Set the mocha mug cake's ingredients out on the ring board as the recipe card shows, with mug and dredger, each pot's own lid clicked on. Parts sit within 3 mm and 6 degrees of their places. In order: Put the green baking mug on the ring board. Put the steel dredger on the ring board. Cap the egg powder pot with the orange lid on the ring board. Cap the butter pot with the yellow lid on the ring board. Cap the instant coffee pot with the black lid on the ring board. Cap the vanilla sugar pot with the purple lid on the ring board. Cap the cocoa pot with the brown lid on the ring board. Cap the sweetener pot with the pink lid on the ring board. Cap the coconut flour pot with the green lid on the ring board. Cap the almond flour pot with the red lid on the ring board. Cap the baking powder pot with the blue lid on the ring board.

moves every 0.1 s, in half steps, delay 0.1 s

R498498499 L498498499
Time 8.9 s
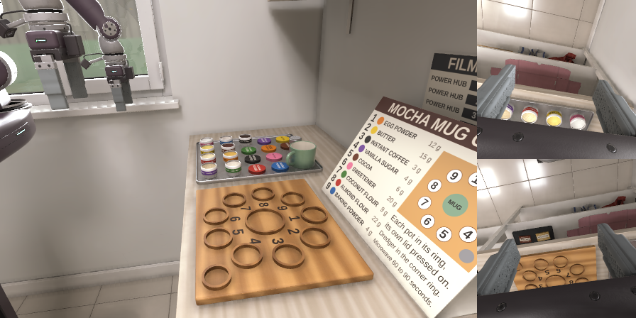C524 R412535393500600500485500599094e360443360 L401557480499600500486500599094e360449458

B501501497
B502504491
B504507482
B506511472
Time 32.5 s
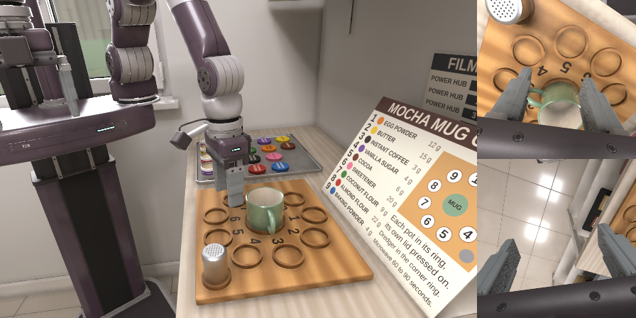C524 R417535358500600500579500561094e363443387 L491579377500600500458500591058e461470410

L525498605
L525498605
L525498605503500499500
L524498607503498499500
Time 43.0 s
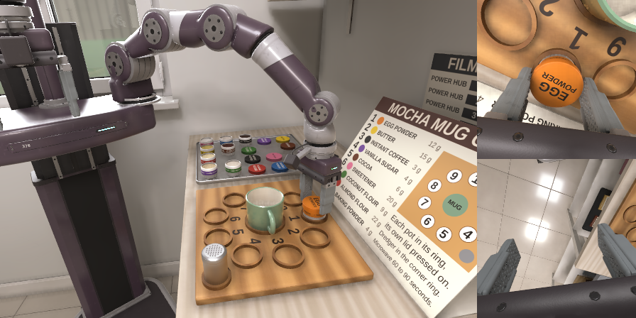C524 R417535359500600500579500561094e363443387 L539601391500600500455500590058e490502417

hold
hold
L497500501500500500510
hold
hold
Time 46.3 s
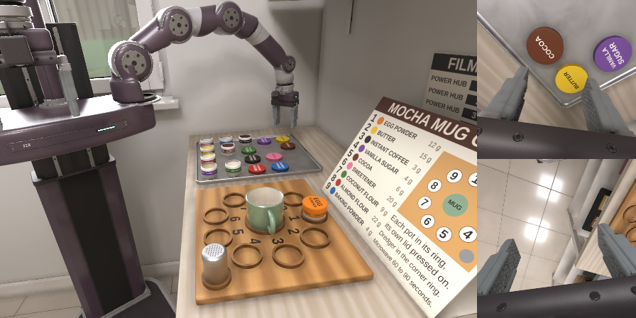C524 R417535359500600500579500561094e363443387 L540591523504600504423500563065e487500492

L500542536
L500540509
hold
L499502497
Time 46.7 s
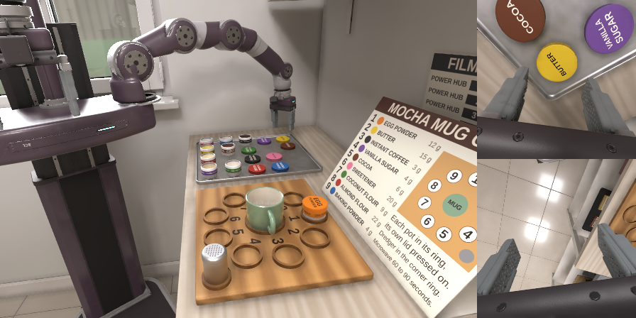C524 R417535359500600500579500561094e363443387 L540599531504600505422500562065e488508495

hold
hold
hold
L498524499
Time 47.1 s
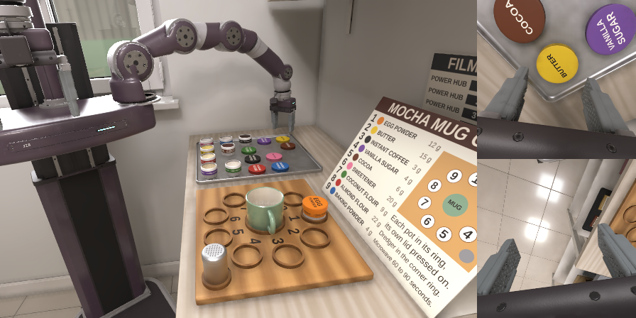C524 R417535359500600500579500561094e363443387 L541599531504600505422500562065e488508495

L497548501501500498500
L497554501
L498546499
L496524498
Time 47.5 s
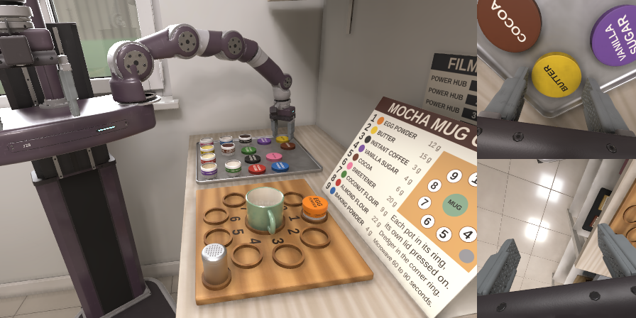C524 R417535359500600500579500561094e363443387 L541610531504600505422500562065e489517496

L496506498
L496500498
L498500499500500500460
L498500499500500500460
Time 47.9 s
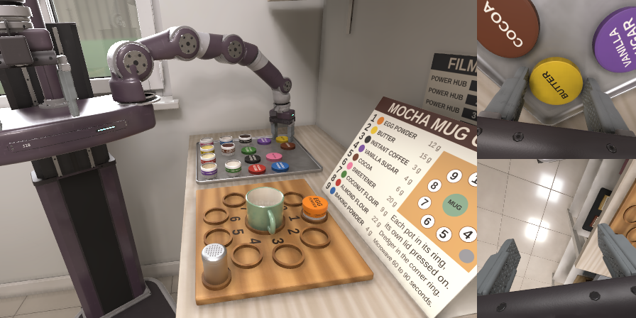C524 R417535359500600500579500561094e363443387 L540611531504600506422500562064e489517496

L498500499500500500460
L498500499500500500490
L498500499500500500490
L498500499500500500490
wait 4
L491474495
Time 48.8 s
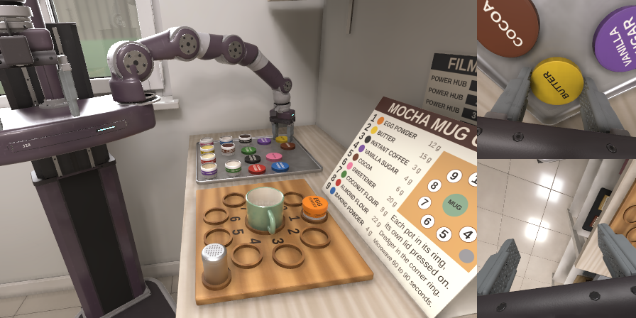C524 R417535359500600500579500561094e363443387 L541611531504600506422500562058e489518496

L480450490
L455440482500504500500
L430444471500506500500
L415456465500506500500
